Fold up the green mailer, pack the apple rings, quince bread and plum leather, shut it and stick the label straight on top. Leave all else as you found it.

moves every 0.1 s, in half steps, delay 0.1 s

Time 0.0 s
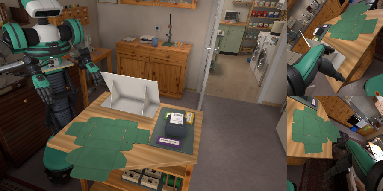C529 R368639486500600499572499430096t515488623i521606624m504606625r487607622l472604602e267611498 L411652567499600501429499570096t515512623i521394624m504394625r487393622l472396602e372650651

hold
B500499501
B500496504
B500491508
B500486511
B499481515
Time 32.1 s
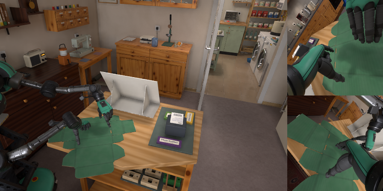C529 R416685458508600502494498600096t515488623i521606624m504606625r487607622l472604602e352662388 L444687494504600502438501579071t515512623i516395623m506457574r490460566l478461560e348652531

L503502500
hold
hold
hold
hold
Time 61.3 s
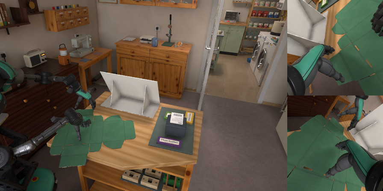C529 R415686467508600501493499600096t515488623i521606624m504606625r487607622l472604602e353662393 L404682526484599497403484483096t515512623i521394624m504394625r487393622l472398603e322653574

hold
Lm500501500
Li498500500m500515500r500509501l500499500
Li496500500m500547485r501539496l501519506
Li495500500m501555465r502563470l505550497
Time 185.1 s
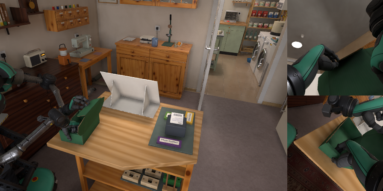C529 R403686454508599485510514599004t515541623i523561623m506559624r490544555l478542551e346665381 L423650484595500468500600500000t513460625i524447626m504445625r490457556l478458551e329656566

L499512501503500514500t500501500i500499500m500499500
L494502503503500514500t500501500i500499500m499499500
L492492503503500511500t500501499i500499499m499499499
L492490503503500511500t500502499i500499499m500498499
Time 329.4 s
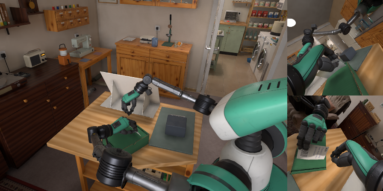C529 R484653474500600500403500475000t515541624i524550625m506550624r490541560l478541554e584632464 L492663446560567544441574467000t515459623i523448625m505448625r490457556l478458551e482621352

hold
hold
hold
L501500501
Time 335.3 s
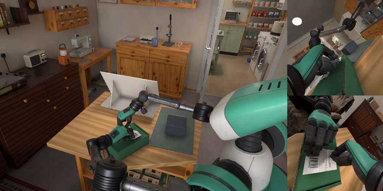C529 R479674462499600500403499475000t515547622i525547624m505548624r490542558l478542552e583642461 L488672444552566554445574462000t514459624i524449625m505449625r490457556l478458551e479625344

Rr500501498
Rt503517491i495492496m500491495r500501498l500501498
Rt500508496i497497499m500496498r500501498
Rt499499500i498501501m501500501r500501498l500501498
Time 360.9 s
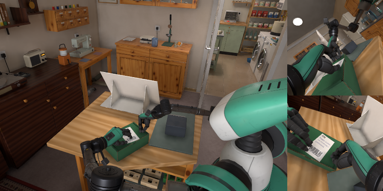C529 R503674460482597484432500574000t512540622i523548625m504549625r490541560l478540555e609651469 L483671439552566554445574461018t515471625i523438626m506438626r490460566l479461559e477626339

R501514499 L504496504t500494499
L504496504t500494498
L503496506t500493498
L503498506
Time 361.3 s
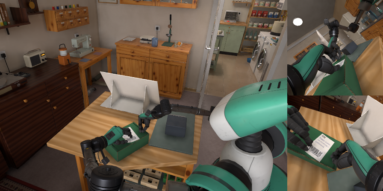C529 R503674460482597484432500574000t512540622i523548625m504549625r490541560l478540555e609651469 L484670439551566554445574461017t515470625i523438626m506438626r490460566l479461559e477626338

hold
hold
hold
L506500505
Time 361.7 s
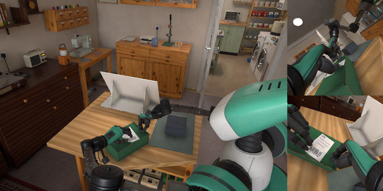C529 R503674460482597484432500574000t512540622i523548625m504549625r490541560l478540555e609651469 L484669439552566554445574461015t516468624i523438626m506438626r490460566l479461559e477626338

L507496507
L509494508
L509496508t499498500
L510496507
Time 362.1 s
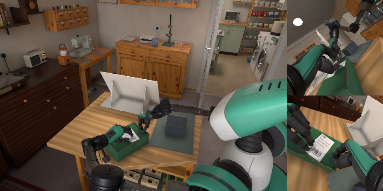C529 R503674460482597484432500574000t512540622i523548625m504549625r490541560l478540555e609651469 L485668440552566554445574461013t516466624i523438626m506438626r490460566l479461559e477625338

L510496507t498500500
Lt499502500
Lt499502500
Lt499502501
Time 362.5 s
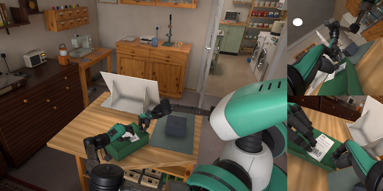C529 R503674460482597484432500574000t512540622i523548625m504549625r490541560l478540555e609651469 L486667441552566554445574462013t515466624i523438626m506438626r490460566l479461559e477624338

Rt500501499m500501501 Lt500502501
hold
hold
L499502501496502504500e502482507
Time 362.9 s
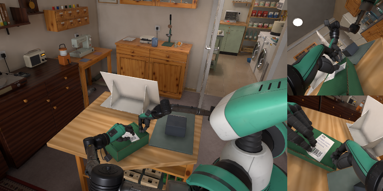C529 R503674460482597484432500574000t512540621i523548625m504549625r490541560l478540555e609651469 L486667441552566554445574462015t514468625i523438626m506438626r490460566l479461559e477624338

L500502503490504507500
L500500506485506513500
L500502506478508521500
R501512499 L499500507474510525500
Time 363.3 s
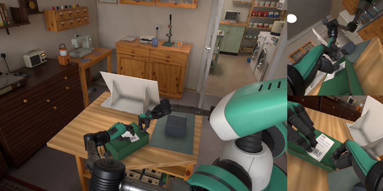C529 R503674460482597484432500574000t512540621i523548625m504549624r490541560l478540555e609651469 L486667441549573547439567458015t515468625i523438626m506438626r490460566l479461559e478621341

L500502508473510526500e512466528
L502502507473510526500
L502504507473510526500e514478529
L500508506478508521500
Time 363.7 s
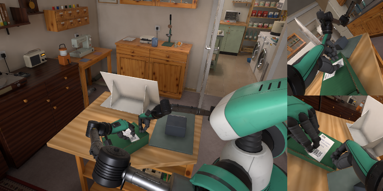C529 R503674460482597484432500574000t512540621i523548625m504549624r490541560l478540555e609651469 L486668441537589528426546452015t515468625i523438626m506438626r490460566l479461559e480614347

L500516506483506515500
L500518503
L503518503
L500516500
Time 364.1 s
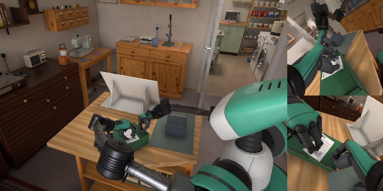C529 R503674460482597484432500574000t512540621i523548625m504549624r490541560l478540555e609651469 L486671442529594518420535450015t515468625i523438626m506438626r490460566l479461559e482613352

L499510501
L499506501
hold
hold
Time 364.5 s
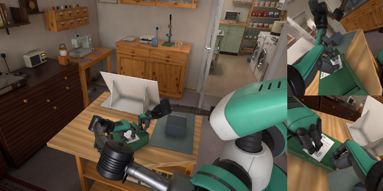C529 R503674460482597484432500574000t512540621i523548625m504549624r490541560l478540555e609651469 L486672442529594518420535451015t515468625i523438626m506438626r490460566l479461559e482614352

hold
L500498500499500501500
L500492500
L496484499497500503500
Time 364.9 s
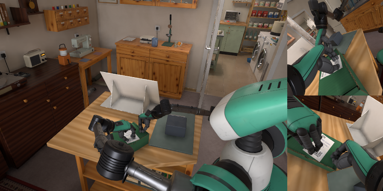C529 R503674460482597484432500574000t512540621i523548625m504548624r490541560l478540555e609651469 L486671442529594518420534450015t515468625i523438626m506438626r490460566l479461559e482613352

Rm500501501 L491478495497500506500
L484478488493500513500e500476486
L478484482491500516500e498480487
L481490485491500513500e501482493
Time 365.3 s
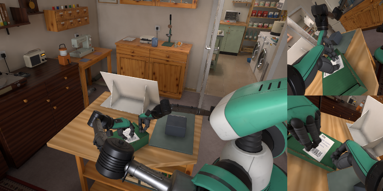C529 R503674460482597484432500574000t512540621i523548625m504549624r490541560l478540555e609651469 L483667439522597514418526449015t515468625i523438626m506438626r490460566l479461559e482609350

L487496491495500509500e503482497
L493500496496500504500
Rt499502500
hold
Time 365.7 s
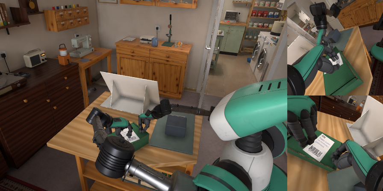C529 R503674460482597484432500574000t512540621i523548625m504549624r490541560l478540555e609651469 L481666438518598511417521448015t515468625i523438626m506438626r490460566l479461559e483608350

hold
hold
Lt500505501i500494502m500503497
Lt500518502i498479503m499514485
Lt500533501i495467500m499518468
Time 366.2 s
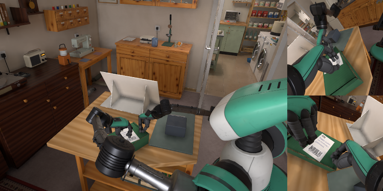C529 R503674460482597484432500574000t512540622i523548625m504549624r490541560l478540555e609651469 L481666438518598511417521448023t514474626i523429628m506444620r490460566l479461559e483607350

Lt501534498i495466496m500512460
Lt501526496i495478495m501505470
Li496490497
Li497497499m501501494
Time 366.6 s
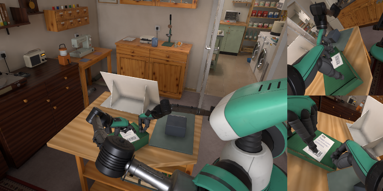C529 R503674460482597484432500574000t512540622i523548625m504549624r490541560l478540555e609651469 L481666438518598511417521448069t515510624i517395624m506457579r490460566l479461559e483607350

Rt500501499 Lm500499495
Lt499496501i499504501
Lt500489501i500513502
Lt500485500i500516498
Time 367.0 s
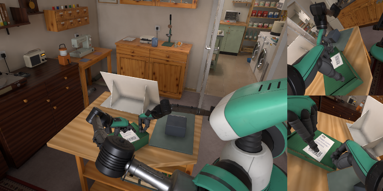C529 R503674460482597484432500574000t512540621i523548625m504549624r490541560l478540555e609651469 L481666438518598511417521448067t515509624i515398625m506456574r490460566l479461559e483607350

Lt500488497i500513495
Lt500490491i500511487
Lt501488484i501511485
Li500504492
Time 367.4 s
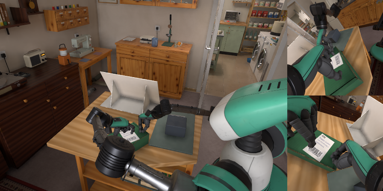C529 R503674460482597484432500574000t512540621i523548625m504549624r490541560l478540555e609651469 L481666438518598511417521448039t516492618i515418616m506456574r490460566l479461559e483607350

Li501503495
Lt499499500i500500499
Lt499494500i501507498m500500498r500500498l500500499
Lt500498498i500501499m500501500r500501500l501500500
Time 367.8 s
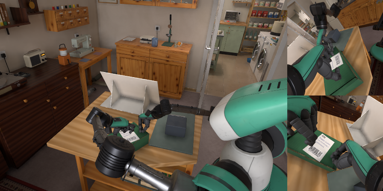C529 R503674460482597484432500574000t512540621i523548625m504549624r490541560l478540555e609651469 L481666438518598511417521448029t516484609i516424608m506456574r490460566l478461559e483607350

Lt501494497i501505498m500500499r500500499l500500499
Lt500501499i499498500m500500501r500500501l500500501
Lt500502500i500498500
hold
Li500499500
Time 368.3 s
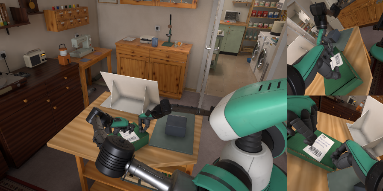C529 R503674460482597484432500574000t512540621i523548625m504549624r490541560l478540555e609651469 L481666438518598511417521448026t516481607i516425607m506456574r490460566l478461560e483607350

hold
hold
Rt499502500
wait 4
L501506501
L503508503
L506514503499500501500
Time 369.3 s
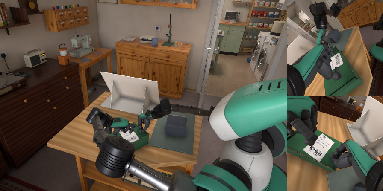C529 R503674460482597484432500574000t512540622i523548625m504549624r490541560l478540555e609651469 L481666438518598511417521448028t516483607i516424607m506456574r490460566l478461560e483608350

L507518504499500504500
L511524505497500506500
L513524507497500506500
Rt500501499 L513526507496500504500e500508503
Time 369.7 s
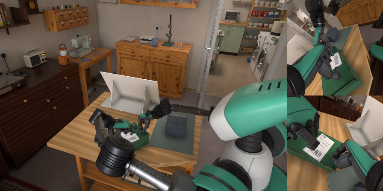C529 R503674460482597484432500574000t512540622i523548625m504549624r490541560l478540555e609651469 L483670439515598509416518448028t516483607i516424607m506456574r490460566l478461560e483608351

L510526507497500506500e499510501
L510526507e499510501
L511522505499500504500
L510518504497500503500
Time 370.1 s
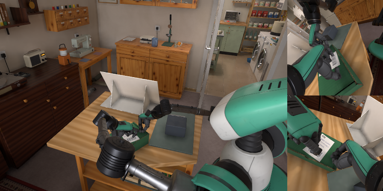C529 R503674460482597484432500574000t512540621i523548625m504549624r490541560l478540555e609651469 L485675440512599508416514448028t516483607i516424607m506456574r490460566l478461560e483610351

L504512504
L502510504499500501500
hold
L500502500
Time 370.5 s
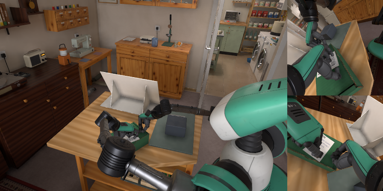C529 R503674460482597484432500574000t512540621i523548625m504549624r490541560l478540555e609651469 L486677441511599506416512448028t516483607i516424607m506456574r490460566l478461560e483610353

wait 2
L500504500
hold
L500508500
Rt499502500 L501510501
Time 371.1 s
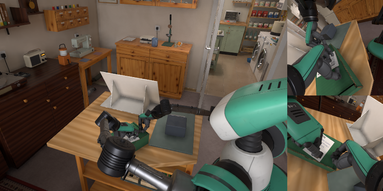C529 R503674460482597484432500574000t512540621i523548625m504549624r490541560l478540555e609651469 L486677441510599506416512448028t516483607i516424607m506456574r490460566l478461560e483610353

L501510501
L501510501
L500510500
L500508500
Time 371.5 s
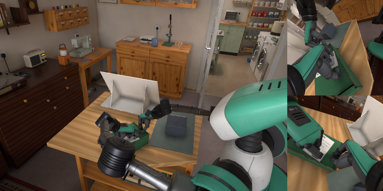C529 R503674460482597484432500574000t512540622i523548625m504549624r490541560l478540555e609651469 L486678441510599506416512448028t516483607i516424607m506456574r490460566l478461560e483611353

R500502500500500500500 L500502500
hold
R499504501
hold
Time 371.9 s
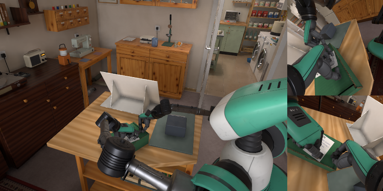C529 R503674460482597484432500574000t512540622i523548625m504549625r490541560l478540555e609651469 L486678441510599506416512448028t516483607i516424607m506456574r490460566l478461560e483611353

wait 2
L499504501
L499506501
L499508501
hold
L499510501
Lt499500500
hold
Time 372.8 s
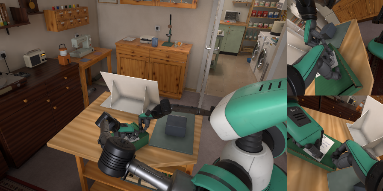C529 R503673460482597484432500574000t512540622i523548625m504549625r490541560l478540555e609651469 L486678441510599506416512447027t517482606i516424607m506456574r490460566l478461560e483611353

L500508500501500499500
hold
Lt498501500
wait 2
L499506501
